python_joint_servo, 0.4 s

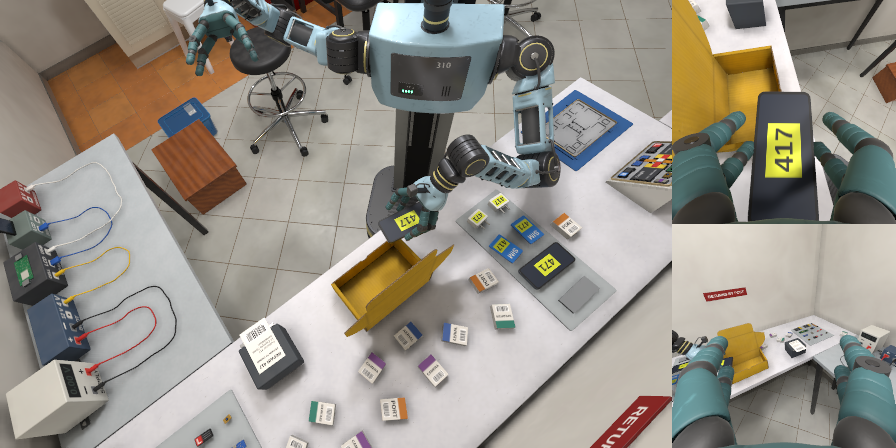R joints 109 125 -54 117 -45 66 -105, 317 -435 482, 91 37 -19, 36 -93 -5, 112, tips 19 -66 131, 19 66 131, -19 66 131, -19 -66 131. L joints 47 20 -38 115 -129 93 -81, 492 -2 174, 39 -50 -77, -79 -62 0, 79, tips 19 47 131, 19 -47 131, -19 -40 132, -19 39 132. Torso joints 675. Base. Camera 882 21 962, -40 -22 -89, -23 96 -13
right.servo_j([1.909, 2.185, -0.936, 2.037, -0.788, 1.157, -1.830])
right.gripper.move(0.112)
right.move_thumb(0.019, -0.066, 0.131)
right.move_index(0.019, 0.066, 0.131)
right.move_middle(-0.019, 0.066, 0.131)
right.move_ring(-0.019, -0.066, 0.131)
left.servo_j([0.825, 0.342, -0.659, 2.013, -2.255, 1.624, -1.413])
left.gripper.move(0.079)
left.move_thumb(0.019, 0.047, 0.131)
left.move_index(0.019, -0.047, 0.131)
left.move_middle(-0.019, -0.040, 0.132)
left.move_ring(-0.019, 0.039, 0.132)
torso.move(0.675)
base.move(0.000, 0.000, 0.000)

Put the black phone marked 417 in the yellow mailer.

right.servo_j([1.910, 2.186, -0.936, 2.037, -0.786, 1.159, -1.831])
left.servo_j([0.974, 0.118, -0.758, 1.505, -2.449, 1.424, -1.423])
left.gripper.move(0.078)
left.move_thumb(0.019, 0.048, 0.131)
left.move_index(0.019, -0.047, 0.132)
left.move_middle(-0.019, -0.023, 0.130)
left.move_ring(-0.019, 0.023, 0.130)
